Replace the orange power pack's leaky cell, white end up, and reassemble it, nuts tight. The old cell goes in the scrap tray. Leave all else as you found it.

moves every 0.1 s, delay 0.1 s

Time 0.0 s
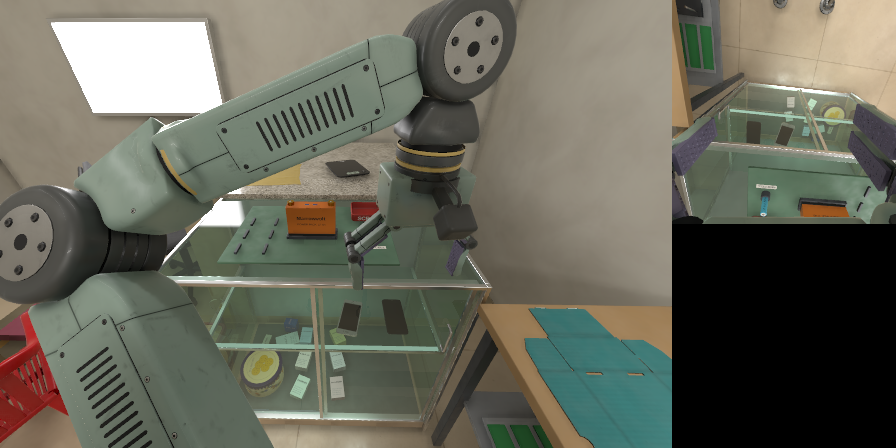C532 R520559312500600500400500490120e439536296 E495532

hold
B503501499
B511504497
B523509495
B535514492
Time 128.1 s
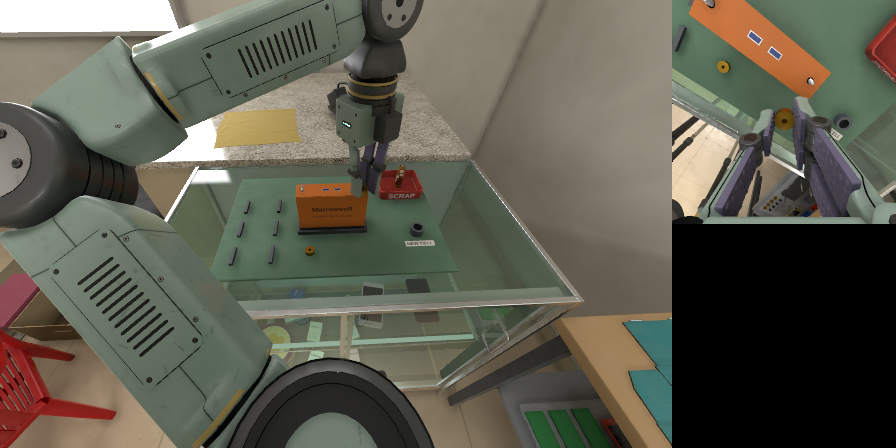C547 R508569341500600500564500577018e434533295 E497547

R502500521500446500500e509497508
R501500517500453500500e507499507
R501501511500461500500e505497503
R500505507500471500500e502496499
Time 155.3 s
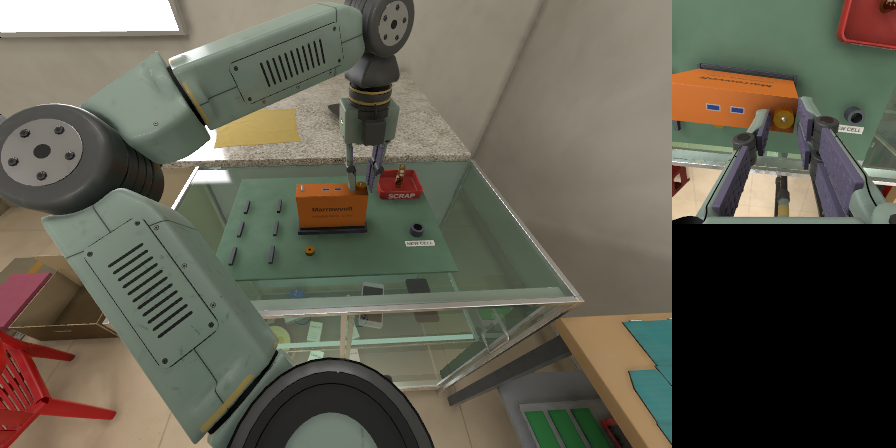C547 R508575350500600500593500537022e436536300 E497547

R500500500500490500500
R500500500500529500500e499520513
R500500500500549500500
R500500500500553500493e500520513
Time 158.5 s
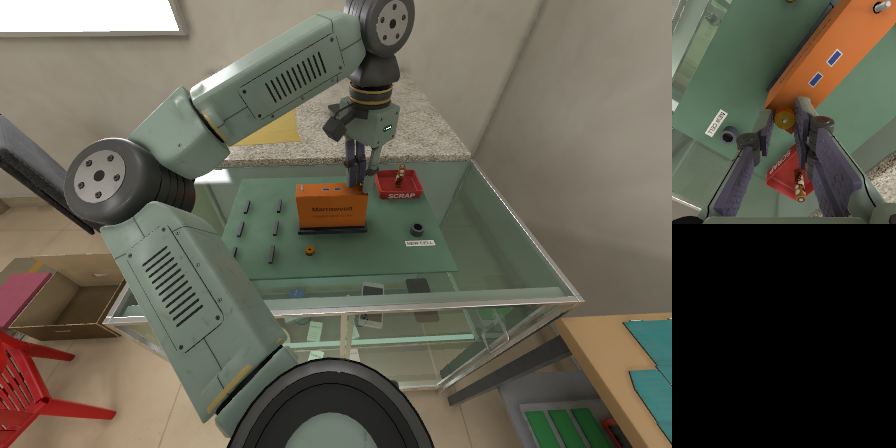C547 R509574350500600500434500575025e437548308 E497547

hold
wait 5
R500501500
hold
hold
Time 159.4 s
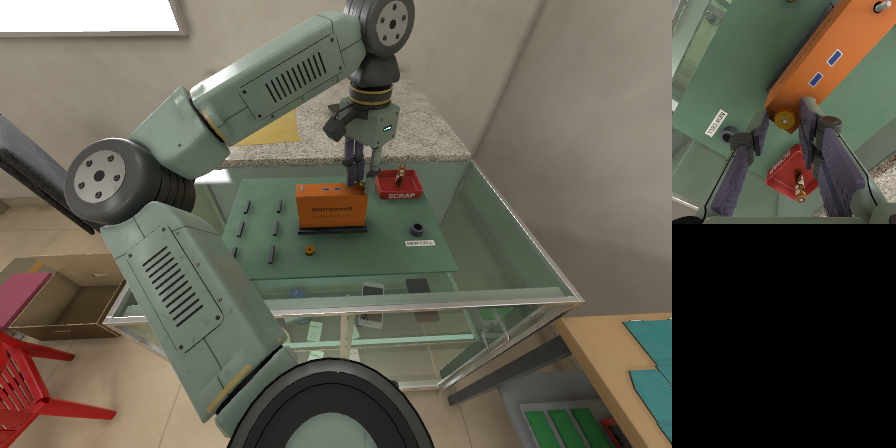C547 R509575350500600500434500575031e437548308 E497547

hold
R499492499500491500500
R497485498500480500500
R492484494500467500500e495478482
R486489489500458500503e489477474
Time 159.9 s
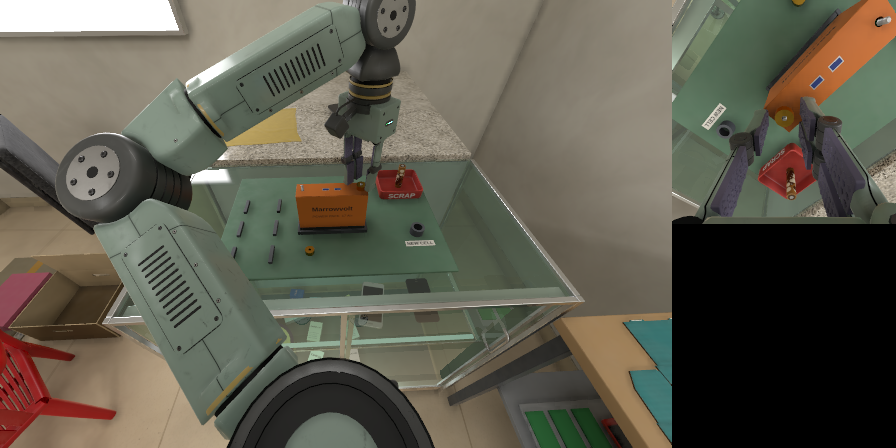C547 R508572349500600500425500566031e437545306 E497547

R479494485500453500500e484479467
R475498482500451500500e481481461
R474500480500451500500
R474500480500450500500e483491463
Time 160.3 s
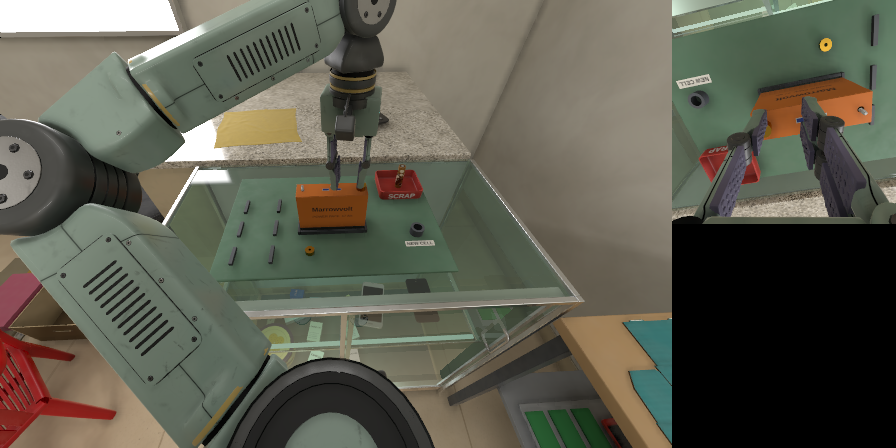C547 R500569343500600500400500506034e431536293 E497547

R474500480500450500500e484497467
R475501482500451500500e485502471
R478504483499449500500e487501472
R482510486499450500500e487507479
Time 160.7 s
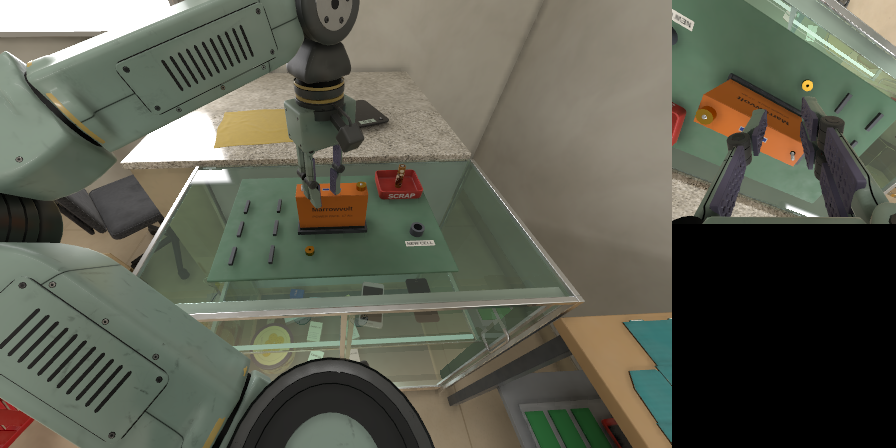C547 R489569335500600501422500438034e424534278 E497547

R486525489500457500500e488510482
R488540492500464500500e488512482
R493546495499470500500e487520493
R498545498500474500500e490519500
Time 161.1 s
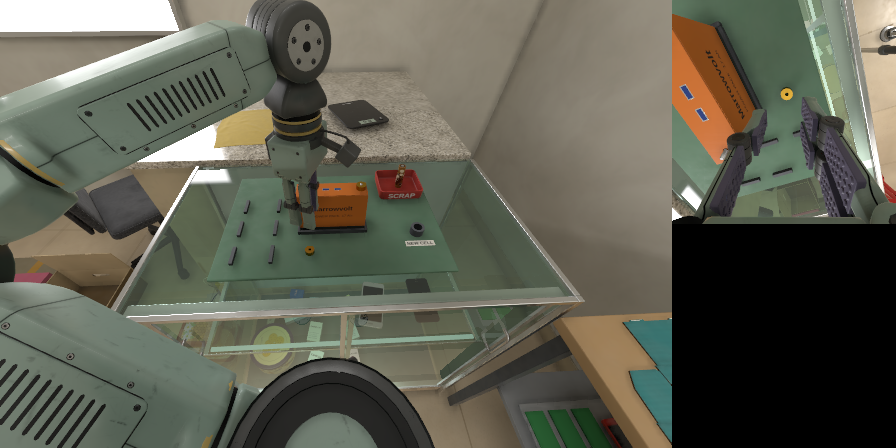C547 R483579330500600500474500403034e419537269 E497547

R501535500500481500500
R500523500500487500500
R500510500
R500504500500498500500
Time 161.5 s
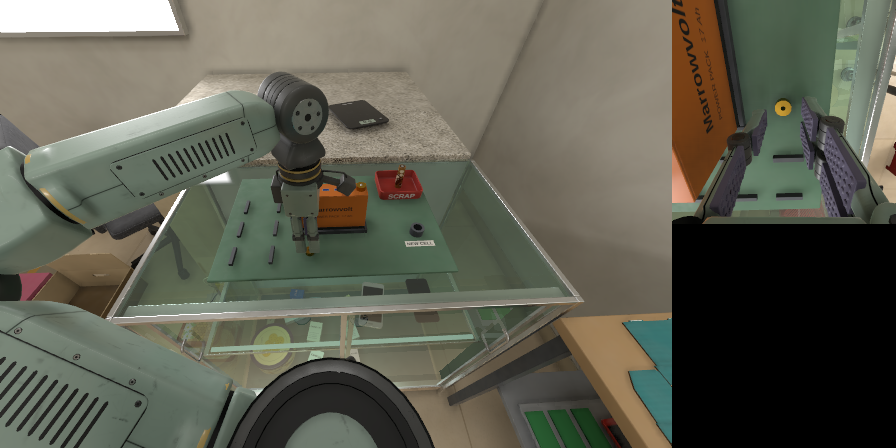C547 R482594329500600500504500400034e416543269 E497547

R500500500
hold
R500500500
R500507500
R500514501
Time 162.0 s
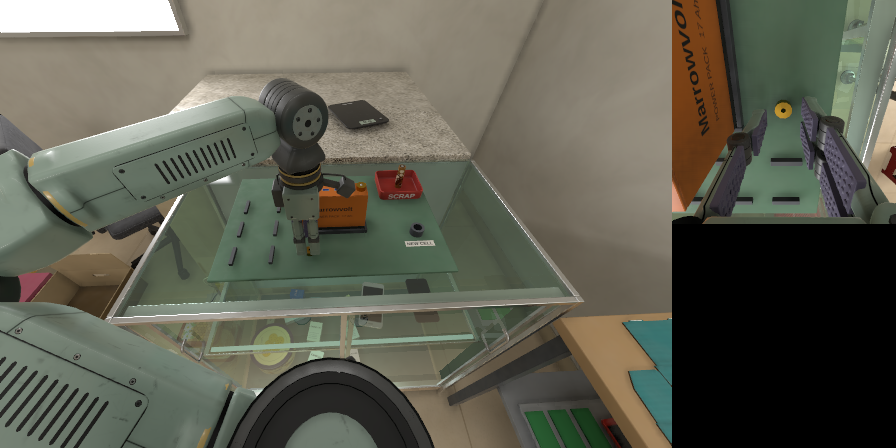C547 R482595329500600500506500400034e416543269 E497547

R500516501
R500514500
R500508499
hold
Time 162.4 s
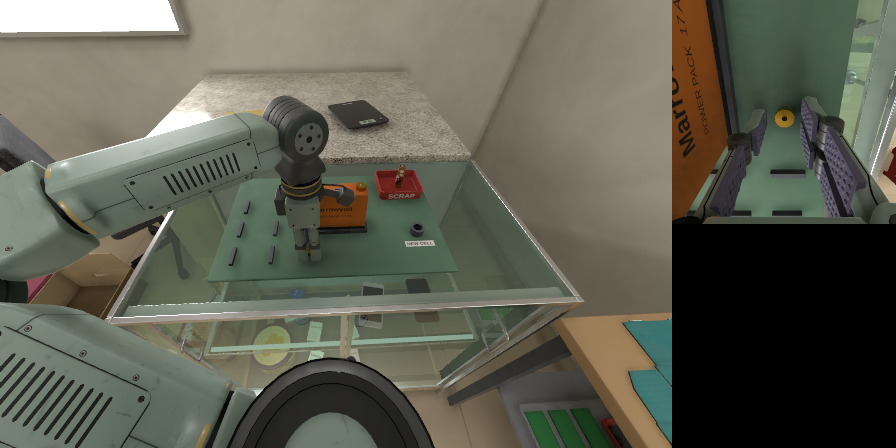C547 R482601329500600500506500400034e415545269 E497547

hold
R500500501500500500482
hold
R500500500
hold
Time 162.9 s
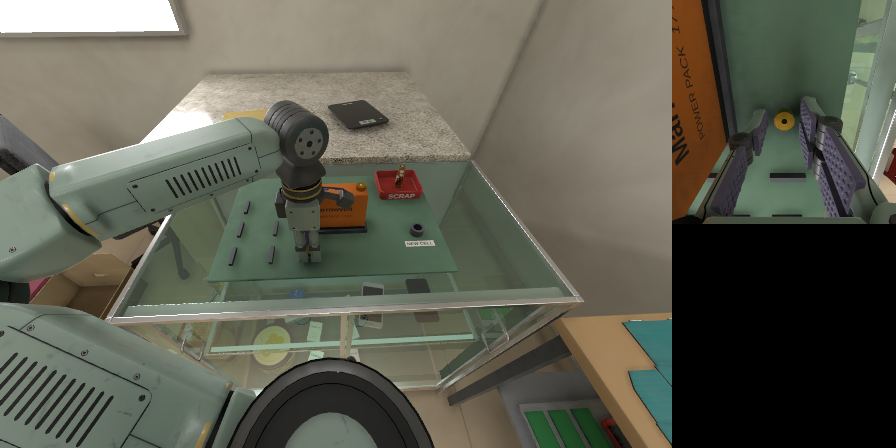C547 R482602330500600500506500400029e415546270 E497547

hold
hold
hold
R500500500500500500497
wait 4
R500489500500492500500e501497499
R500478500500482500500e501499501
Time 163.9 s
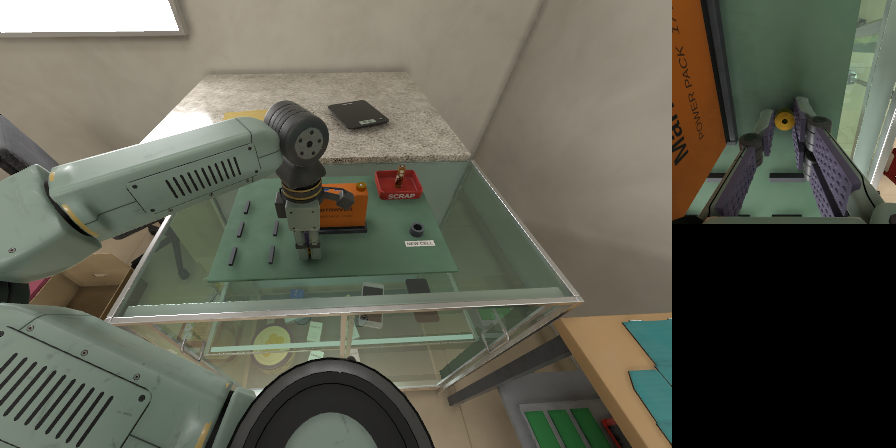C547 R482602329500600500506500400018e415546270 E497547

R499471500500471500500e504491498
R500470501500461500500e504489499
R500469500500454500500e506484497
R500468500500448500500e507484497
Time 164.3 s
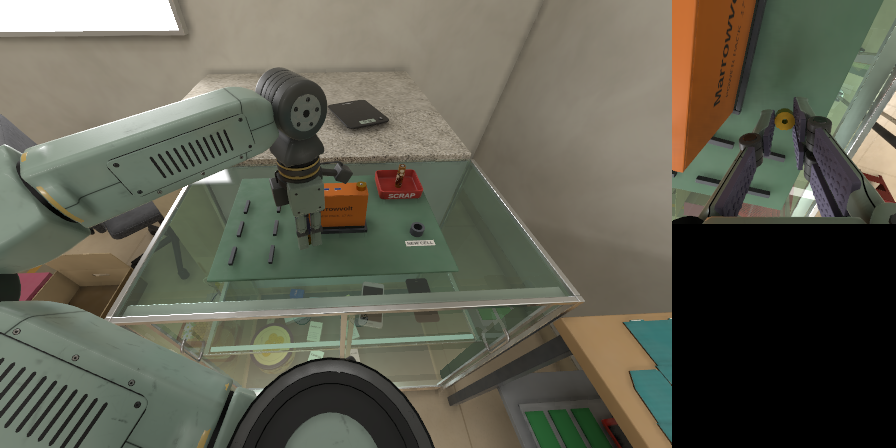C547 R482591330500600500544500410018e416542269 E497547

R500468500500446500500e506488499
R500468501500446500500e505493504
R499472504500446500500e506493506
R499478507499446500500e505496509
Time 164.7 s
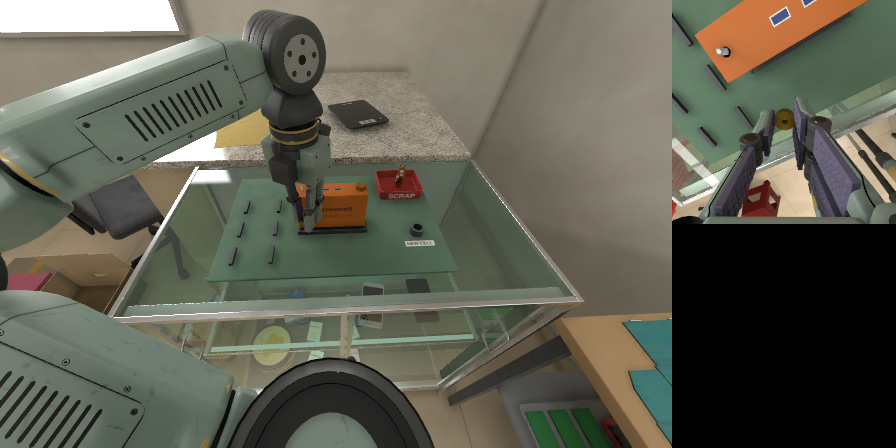C547 R482577330500600500594500465018e419537269 E497547

R499484510499446500500e506495509
R498490513500447500500e506494507
R497493515500446500500e505496508
R497495516500446500500e506494507
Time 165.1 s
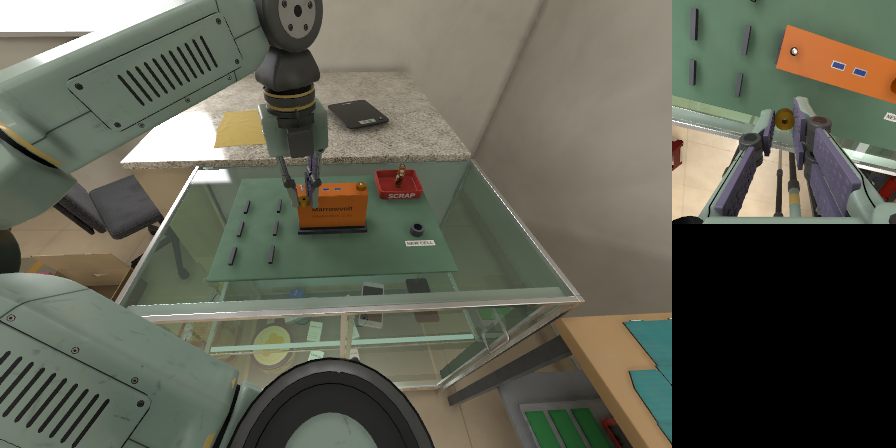C547 R481570334500600500591500542018e421535272 E497547

R497498517500447501500e506494508
R497500518500446501500e505499511
R497500519500446500500e504503514
R497500519501449500500e505499510
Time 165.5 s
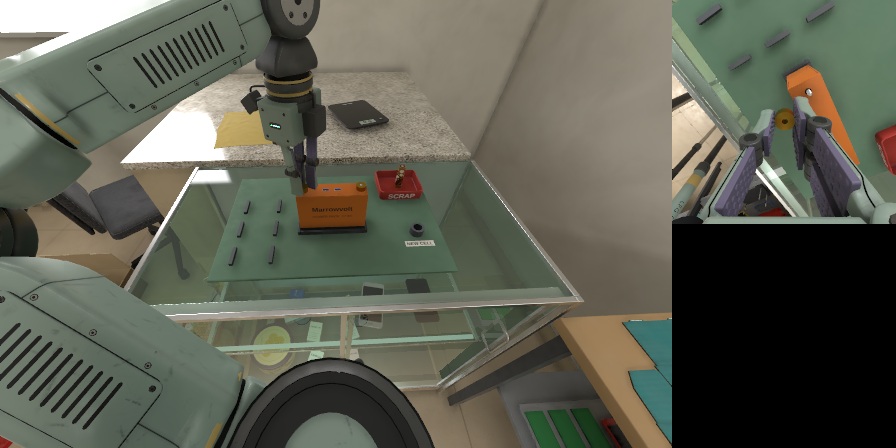C547 R480569342500600499525501597018e424534277 E497547

R498501514501456500500e507491502
R499502509500464500500e507487496
R499504506500473500500e505490496
R499506504500481500500e500499500
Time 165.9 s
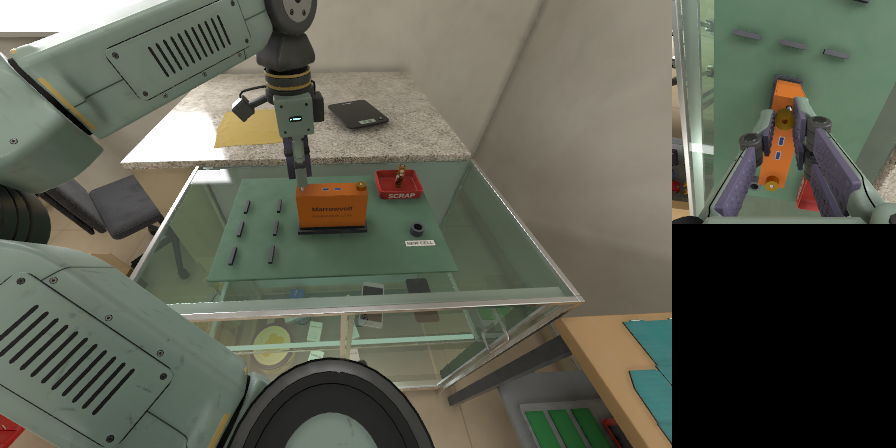C547 R479569347500600500470500595018e426531278 E497547

R499506502500489500500e498504502
Re498503501
hold
hold
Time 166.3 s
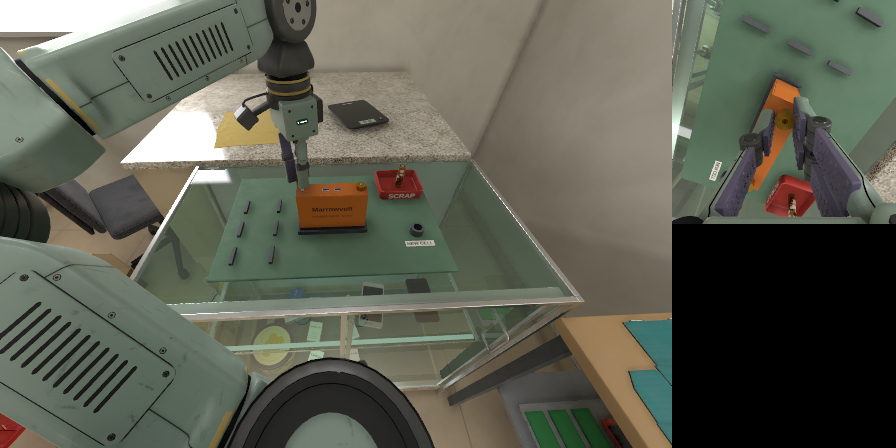C547 R479571348500600500453500588018e426531278 E497547

hold
R501502499
R501504499
R500505499
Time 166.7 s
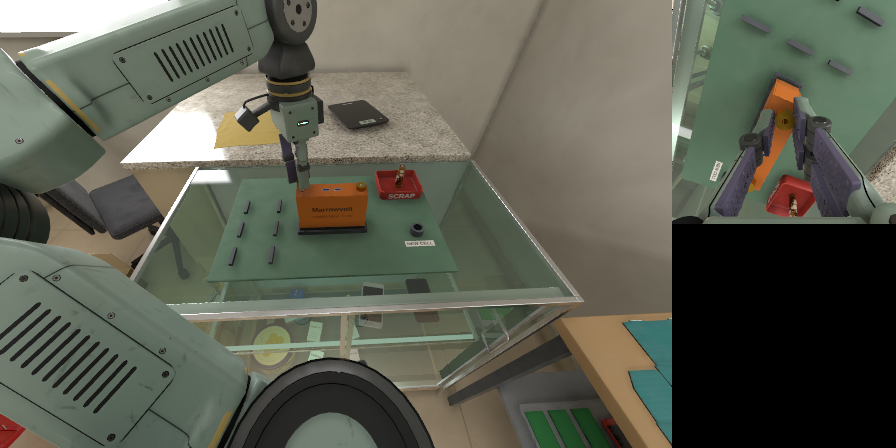C547 R479572348500600500453500588018e426531278 E497547

R500505500
R500505500
R500505500
hold
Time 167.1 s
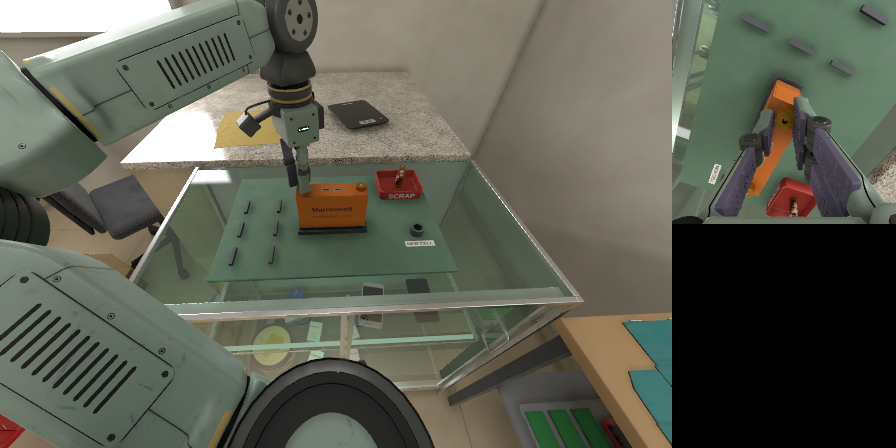C547 R479574348500600500453500588018e425532278 E497547

R500501500
R500500500
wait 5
R500500500500523500500
R500500500500546500500
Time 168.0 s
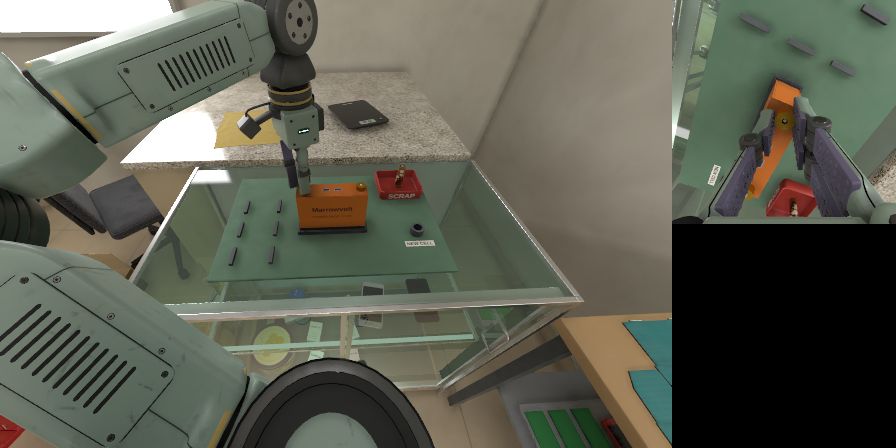C547 R479574348500600500464500593018e424533279 E497547

R500500500500555500500
R500500500500557500500
R501500500500556500500
R501500500500556499500e498514509
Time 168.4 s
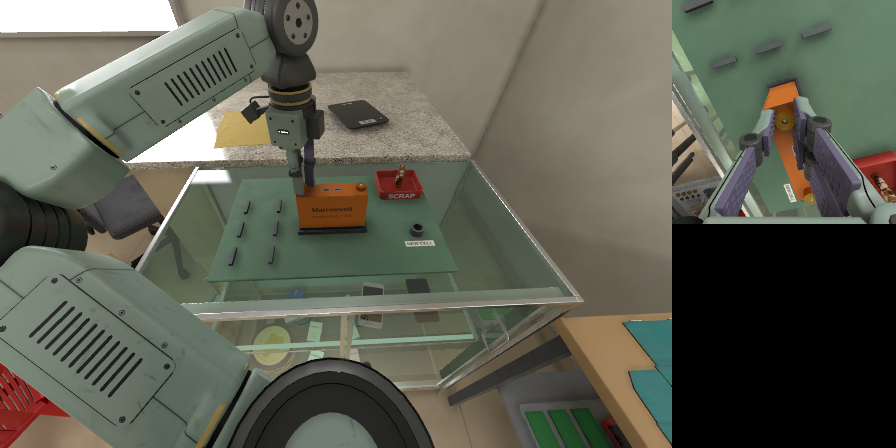C547 R479574348500600500533500594018e422541283 E497547

R501500501500557499500e499504502
R501500500500557500500e500501501
R501500500500557500500e500499500
R501500500500556499500e500497497
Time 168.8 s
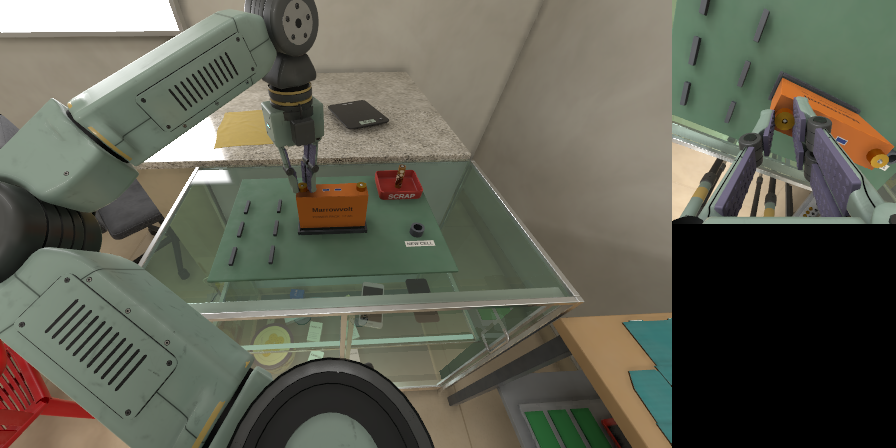C547 R479574348499600500592501540018e422545286 E497547

R501500500500557499500e500500499
R501500500500556500500e500499499
R501500500500557500500e500501501
R501500500500556500500e500501501
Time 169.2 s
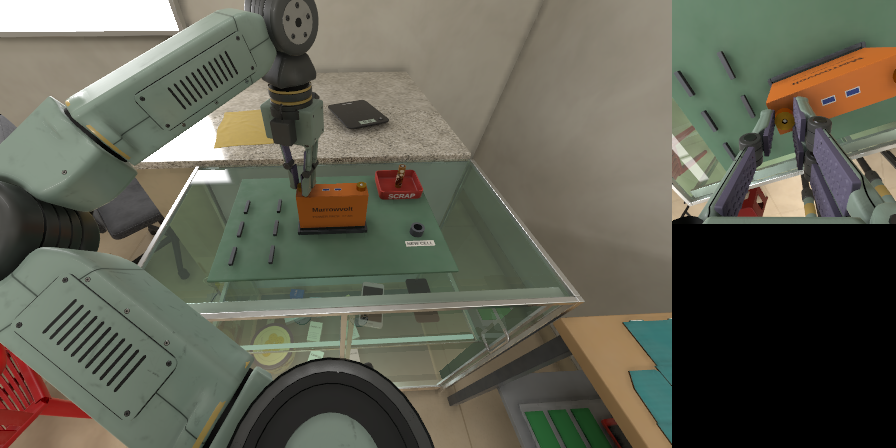C547 R479574348500600500591500460018e422544285 E497547

R500500500500557500500e500500500
R500500500500558500500e499502501
R500500500500556500500e500500500
R500500500500556500500e500501500
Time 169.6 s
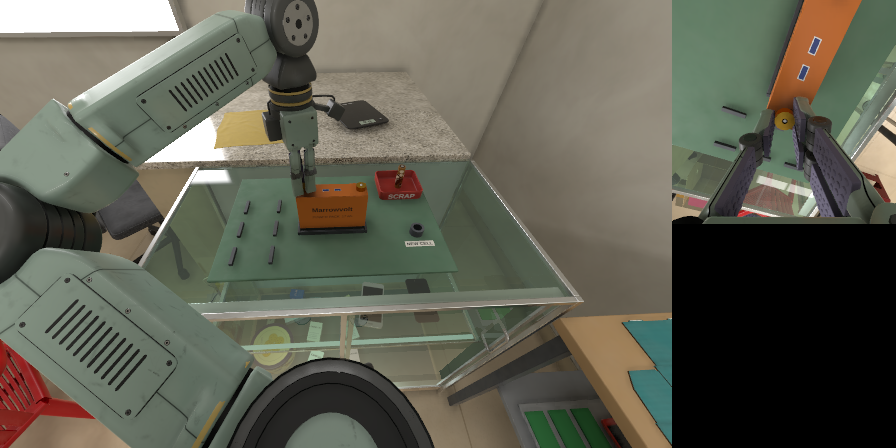C547 R479575348500600500531500405018e422545286 E497547

R500500500500556500500e500500500
R500500500500556500500e500499499
R500500500500556500500e500502501
R499500500500556500500e500500500
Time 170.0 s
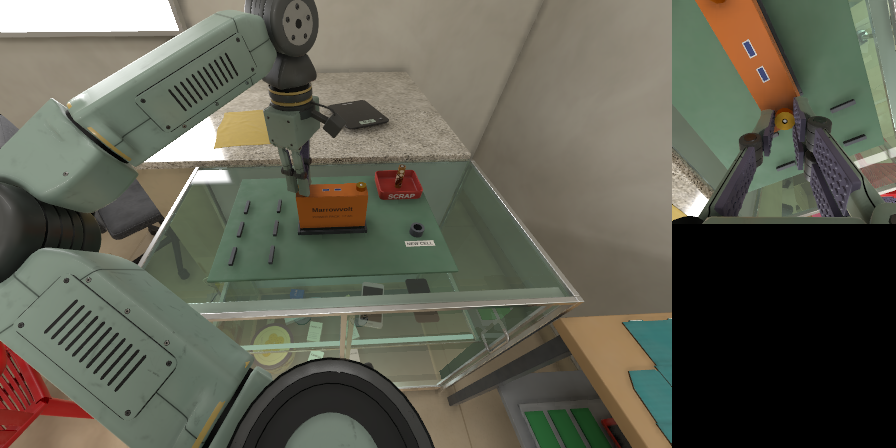C547 R479574348500600500452500412018e422544286 E497547

R499501500500556500500e500496497
R499501500500557500500e500498499
R499500500500557500500e500499499
R499500500500557501500e500505504
